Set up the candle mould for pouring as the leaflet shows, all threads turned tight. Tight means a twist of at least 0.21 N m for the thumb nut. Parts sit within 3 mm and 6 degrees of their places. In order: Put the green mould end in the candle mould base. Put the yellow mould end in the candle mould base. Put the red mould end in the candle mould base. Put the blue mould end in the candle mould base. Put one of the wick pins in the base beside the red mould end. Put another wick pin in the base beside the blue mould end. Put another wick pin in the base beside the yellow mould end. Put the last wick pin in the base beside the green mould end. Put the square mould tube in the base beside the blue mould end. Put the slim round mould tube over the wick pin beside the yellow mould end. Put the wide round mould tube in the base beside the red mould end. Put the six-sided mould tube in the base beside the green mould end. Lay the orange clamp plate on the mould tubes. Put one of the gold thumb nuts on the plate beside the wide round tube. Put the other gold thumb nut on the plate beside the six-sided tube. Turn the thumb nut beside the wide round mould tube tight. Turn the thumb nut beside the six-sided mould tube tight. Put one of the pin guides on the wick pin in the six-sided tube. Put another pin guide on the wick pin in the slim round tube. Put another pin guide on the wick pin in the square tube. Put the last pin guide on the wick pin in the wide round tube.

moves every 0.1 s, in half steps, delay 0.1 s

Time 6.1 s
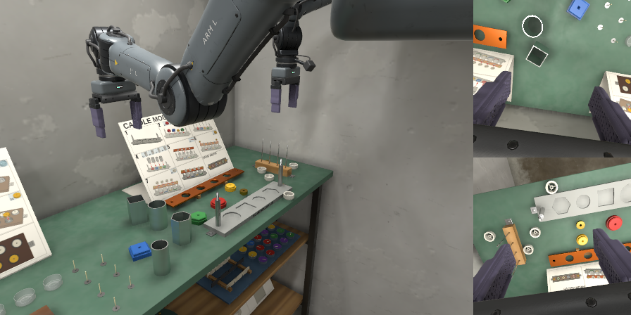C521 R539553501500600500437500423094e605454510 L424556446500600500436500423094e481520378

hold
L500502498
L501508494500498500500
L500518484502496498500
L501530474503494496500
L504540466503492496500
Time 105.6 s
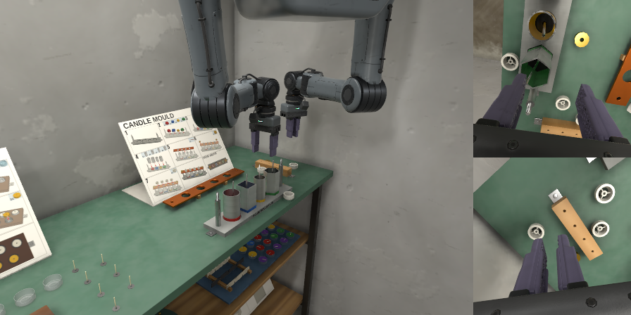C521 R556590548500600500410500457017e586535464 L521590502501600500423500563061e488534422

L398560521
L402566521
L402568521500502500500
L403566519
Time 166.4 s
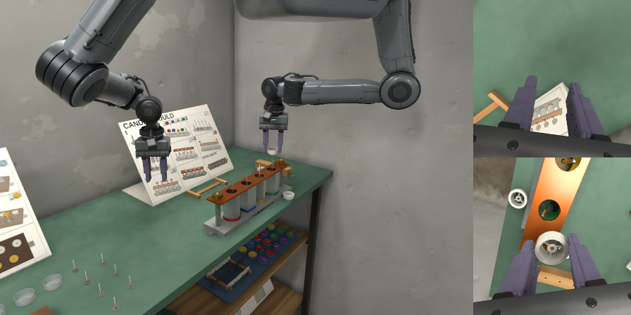C521 R532591506501600501401501516038e611531463 L439600468500600500400500497037e425514397

hold
R501500490
R500500468
R499504460
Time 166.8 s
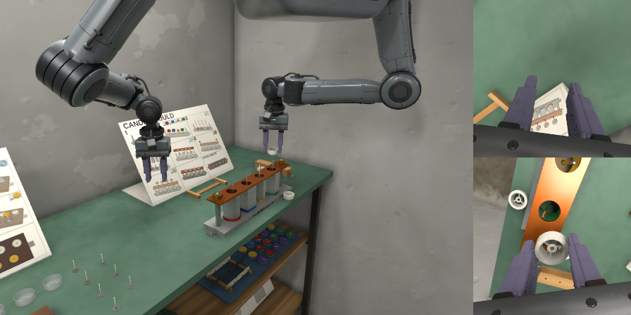C521 R532591505500600500401500516038e611531463 L439600468500600500400500497037e425514397

R501512466
R501518478
R502522488
R498524498
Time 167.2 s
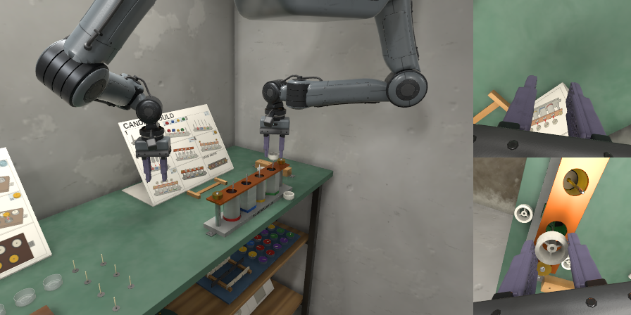C521 R532593498500600501401500516038e614530464 L439600468500600500400500497037e425514397

R497524504
R495524507
R495526507
R495526507
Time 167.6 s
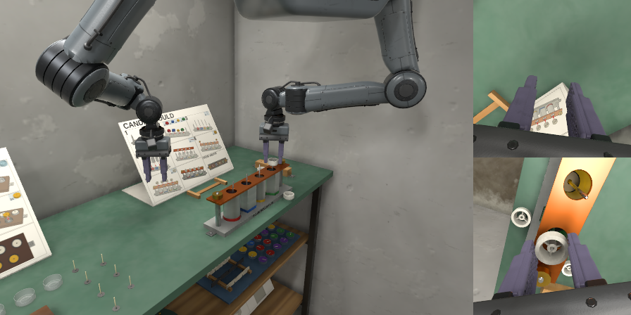C521 R531599498500600500401500516038e612530462 L439600468500600500400500497037e425514397

R496526503
R498520502
R500510500
hold
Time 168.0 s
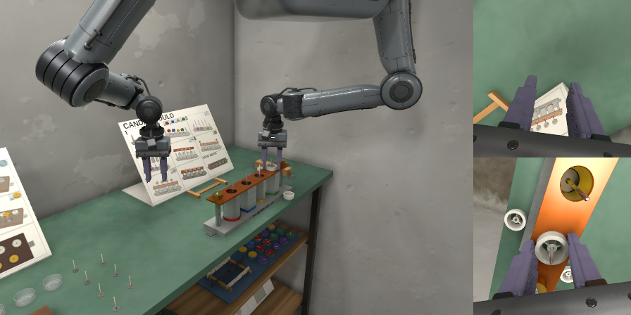C521 R530604499500600500401500516038e609531460 L439600468500600500400500497037e425514397

hold
R500500500
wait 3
R500500500500500500510
R500500500500500500508
hold
hold
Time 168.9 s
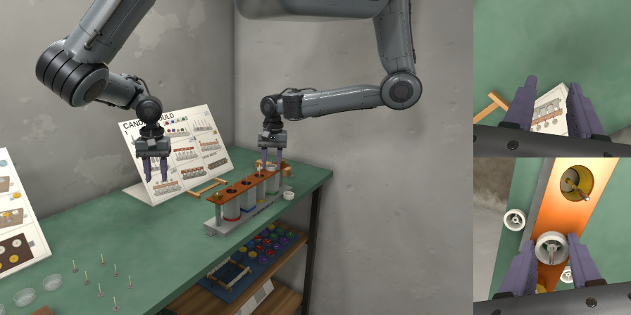C521 R530604499500600501401500516042e609531460 L439600468500600500400500497037e425514397

R500490502
R501468510500502500500
R499456534500506500508
R494466576500518500500
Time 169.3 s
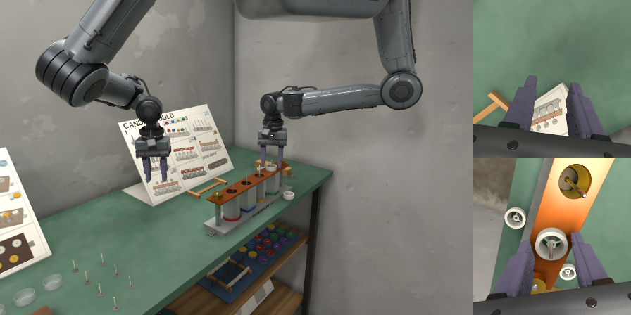C521 R530601500500600501401500516046e610531461 L439600468500600500400500497037e425514397

R489484612500530500500
R487500627500536500500
R491514630500540500500
R491530628500540500500
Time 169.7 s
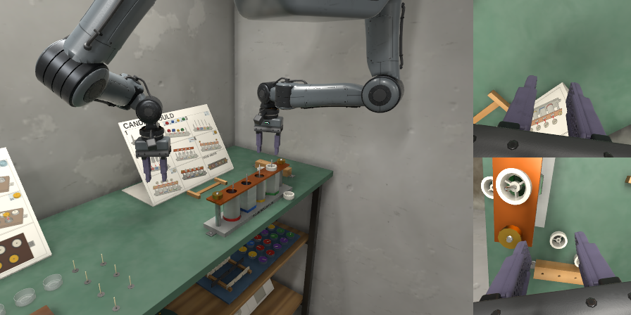C521 R529597522500600500407500536054e597534465 L439600468500600500400500497037e425514397

R491554616500536500500
R494584592500530500500
R496598562502522500500
R498586530
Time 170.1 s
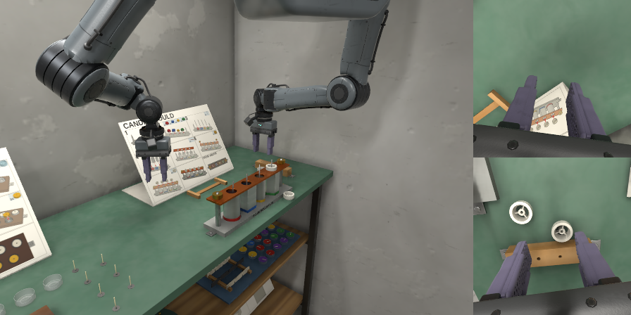C521 R527609547500600499420501560054e578535476 L439600468500600500400500497037e425514397

R499560510502502500500
R502530502
hold
hold
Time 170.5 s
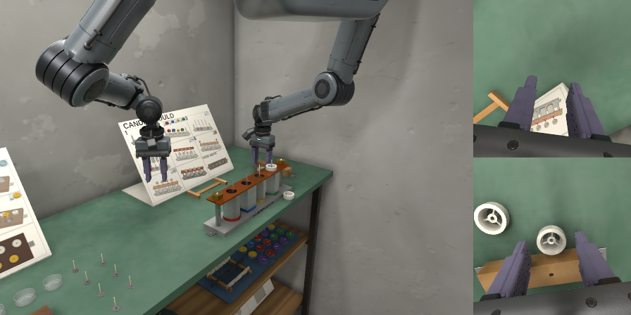C521 R527622550500600499423500563054e571534480 L439600468500600500400500497037e425514397

hold
hold
R502514500
R502526500
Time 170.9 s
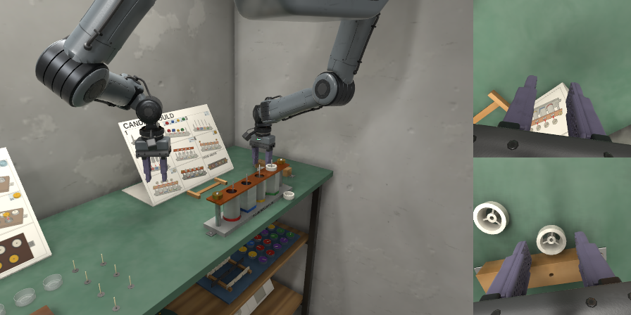C521 R527623551500600500423500563054e571534480 L439600468500600500400500497037e425514397

R502526500500500498500
R500520500
R502512500
R500504500
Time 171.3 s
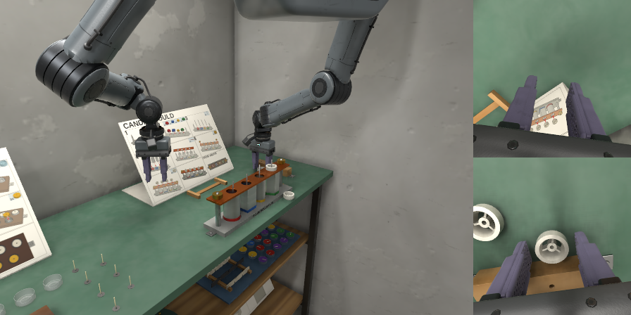C521 R527628551501600500423501563054e569533482 L439600468500600500400500497037e425514397

hold
hold
R500500500500500500478
hold
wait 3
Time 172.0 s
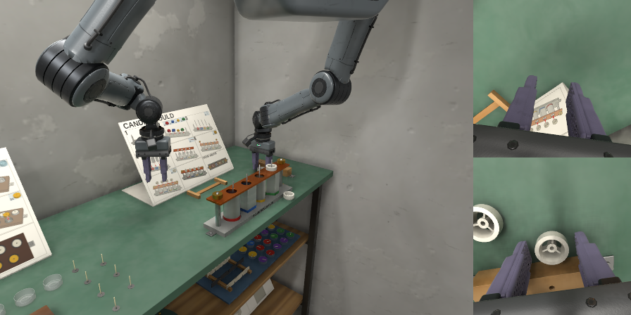C521 R527628551500600500423500563053e569533482 L439600468500600500400500497037e425514397

hold
hold
hold
R501484496500498500492
R500458488500494500500
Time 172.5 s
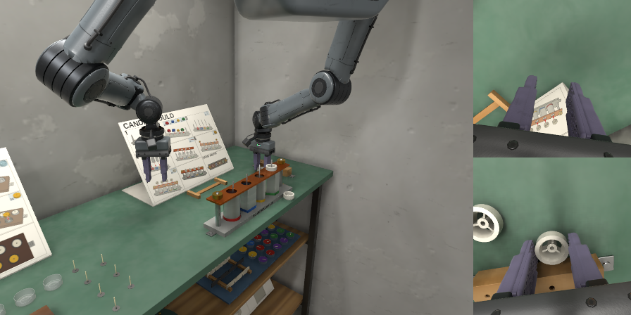C521 R527628551500600500423500563039e569533482 L439600468500600500400500497037e425514397

R495440461500486500500
R488432424500472500500
R484432393500460500500
R483438383500454500500
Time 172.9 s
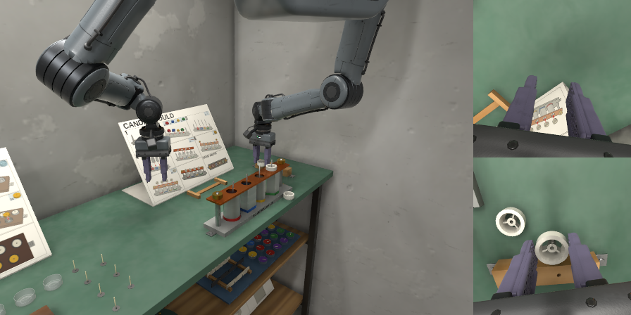C521 R526616542500600501416500553039e577535473 L439600468500600500400500497037e425514397

R483440383498452500500
R483442383498452500500
R483442383498452500500
R483444385498454500500
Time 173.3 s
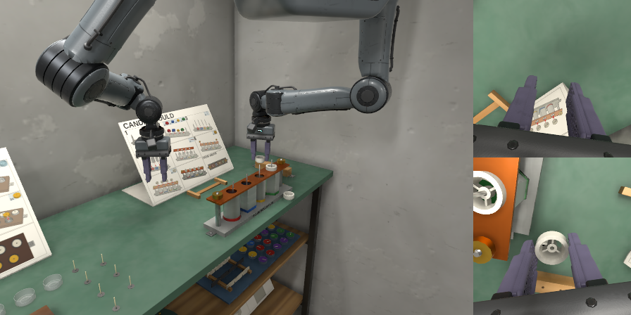C521 R522602517500600501402500521039e595535466 L439600468500600500400500497037e425514397

R483452399498462500500
R488466422498474500500
R492480451500486500500
R497494479500494500500
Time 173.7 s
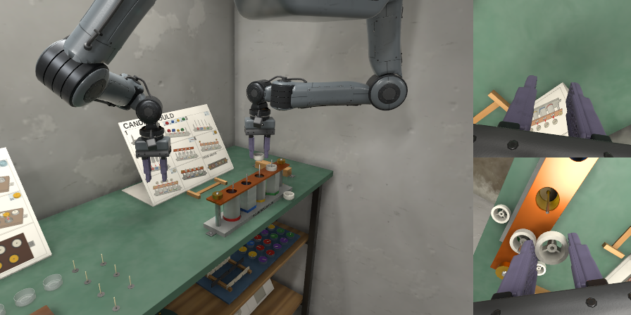C521 R519592495500600501400500493039e605533471 L439600468500600500400500497037e425514397

hold
hold
hold
R503502480
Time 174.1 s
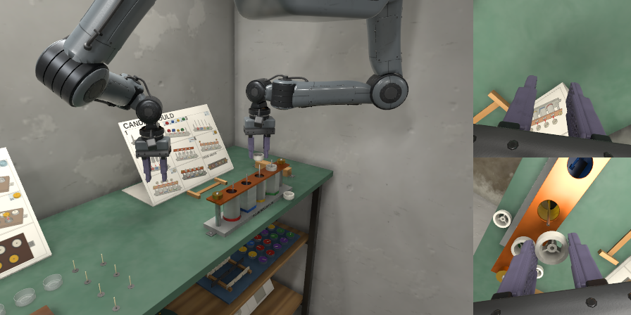C521 R518591492500600501400500490039e605533472 L439600468500600500400500497037e425514397

R505506464
R506516473
R501524490
R500528498
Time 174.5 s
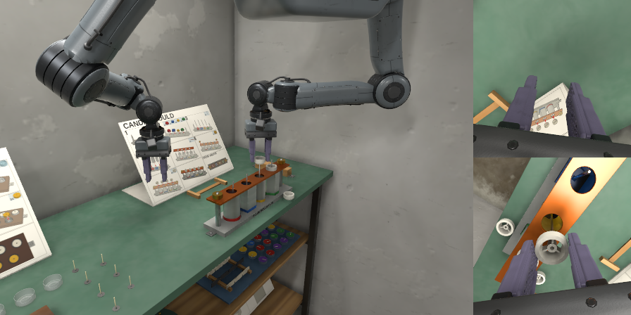C521 R519593487500600501400500490039e607533473 L439601468500600500400500497037e425514397

R500526498
R499526494
R499528492
R501530492
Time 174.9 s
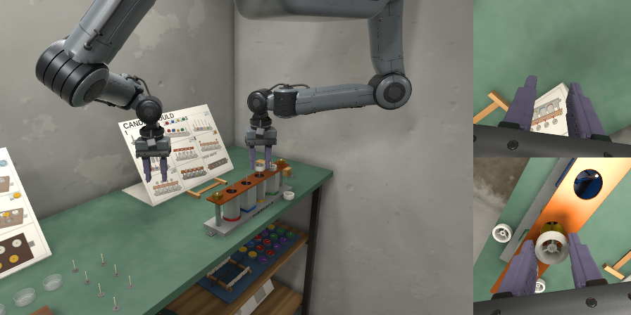C521 R519599487500600501400500490039e606533470 L439600468500600500400500497037e425514397

R501528496
R500516500
hold
hold
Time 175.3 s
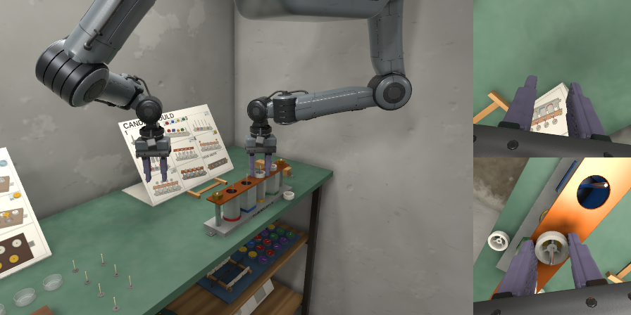C521 R519604485500600500400500490039e605533467 L439600468500600500400500497037e425514397

R500500500
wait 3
R500500500500500500510
R500500500500500500507
hold
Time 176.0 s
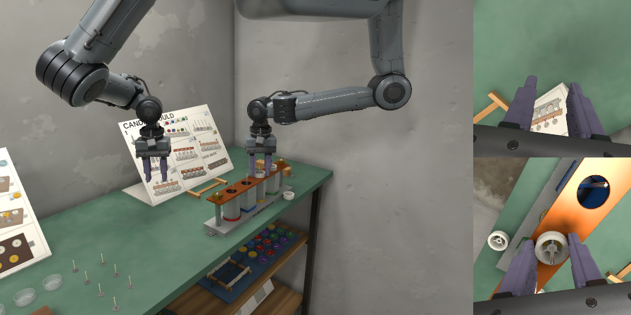C521 R519604485500600500400500490039e605533468 L439600468500600500400500497037e425514397

hold
hold
hold
R500490502
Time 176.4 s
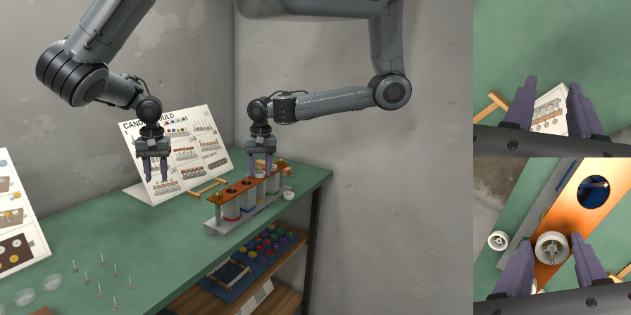C521 R519604485500600500400500490046e605533468 L439600468500600500400500497037e425514397

R501464504
R506444517500494500508
R514440548500478498500
R520456577500462498500
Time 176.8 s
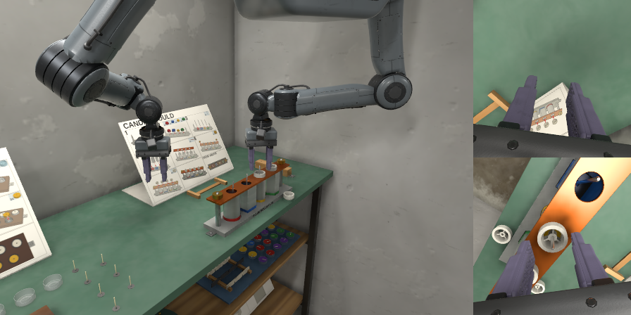C521 R520597487500600501401500488046e607533470 L439600468500600500400500497037e425514397

R526484594500448500500
R529510599500438500500
R529526599500434500500
R528536596500434500500
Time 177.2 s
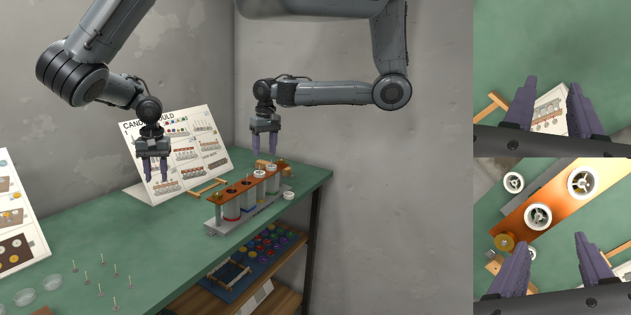C521 R525593506500600501412501453054e605533465 L439601468500600500400500497037e425514397

R527552588500434500500
R522570580500440500500
R518590565500450500500
R512596544502464500500
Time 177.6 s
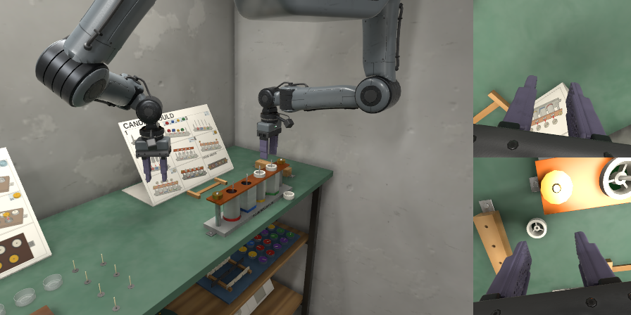C521 R531604526500600500444500417054e595534464 L439600468500600500400500497037e425514397

R507580523502484500500
R503554508
R502526502
hold
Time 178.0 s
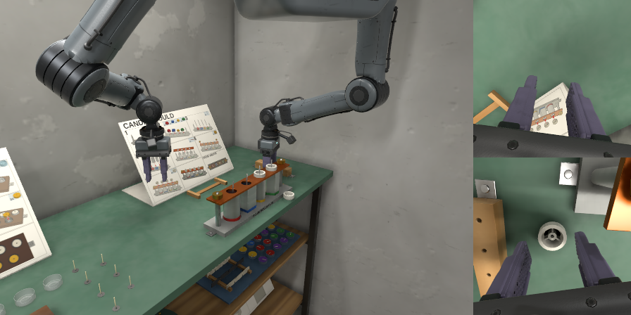C521 R533622532500600500459500409054e592535472 L439600468500600500400500497037e425514397

hold
hold
hold
R500512498
R500526498500498500500
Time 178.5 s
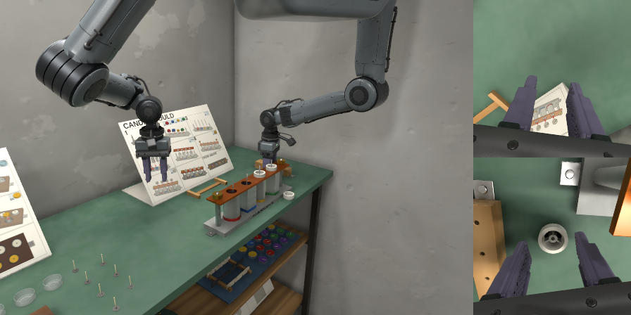C521 R533622532500600500458500409054e592535473 L439600468500600500400500497037e425514397

R500528498
R500520500
R500510500
R500504500
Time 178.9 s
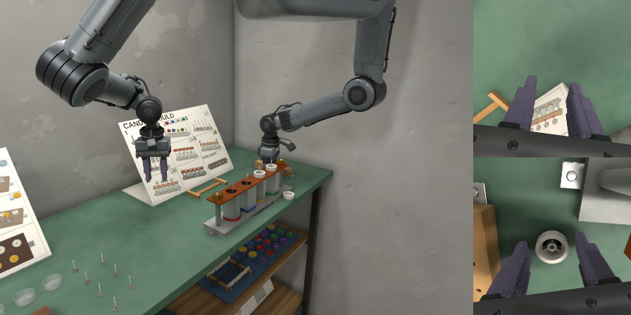C521 R533628532500600500459500409054e592535474 L439600468500600500400500497037e425514397

hold
hold
R500500500500500498478
hold
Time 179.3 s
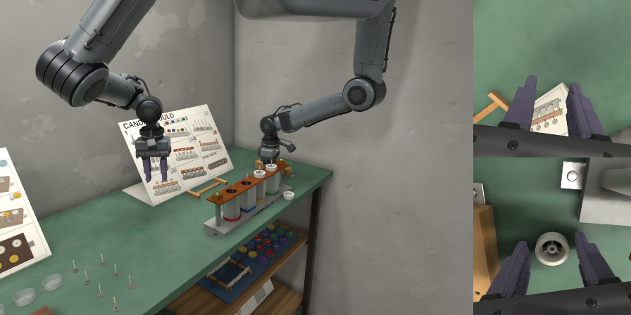C521 R533628532500600500459500409054e592535475 L439600468500600500400500497037e425514397

R500500500500500500500
hold
hold
hold
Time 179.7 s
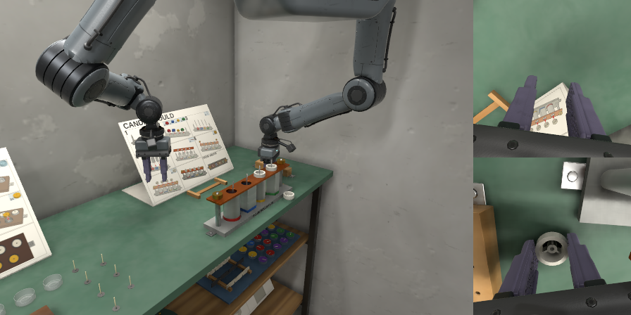C521 R533628532500600500459500409037e592535475 L439600468500600500400500497037e425514397

R496496497
R486478486500500500494
R471458472
R452446449
R437440429
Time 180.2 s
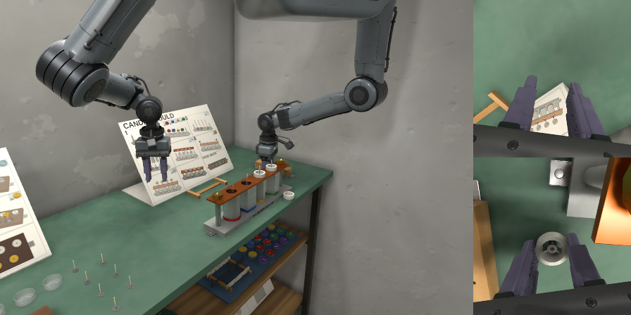C521 R530623529500600500459500409037e592535473 L439600468500600500400500497037e425514397

R432438418
R435438415
R441436409
R446436406
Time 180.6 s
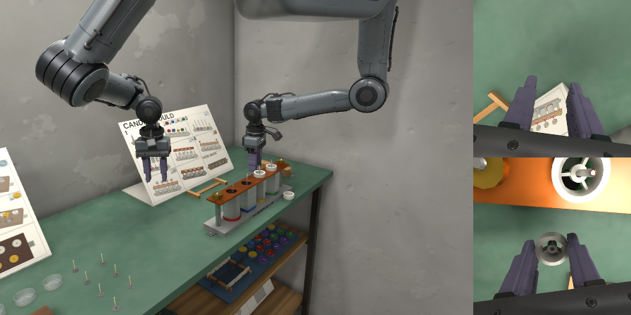C521 R515610512500600501459501409037e593535470 L439600468500600500400500497037e425514397

R456438403
R463438400
R471442401
R478454408
